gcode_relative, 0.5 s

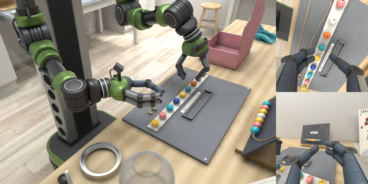R 559 -168 141, 94 34 0, 34 -94 0, 14, tips 0 -16 146, 12 15 147, -12 15 147. L 552 78 78, 0 0 -100, 96 29 0, 34, tips 0 26 145, 12 -25 146, -12 -25 146. Base. Camera 824 -615 523, -49 65 -59, 80 60 0

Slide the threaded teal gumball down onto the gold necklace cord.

T1 G91 G1 X0.0 Y0.0 Z0.0 A0.0 B0.0 C0.0 S14.3
T2 G91 G1 X-0.3 Y-0.1 Z-38.3 A-0.4 B-0.1 C-12.6 S34.1
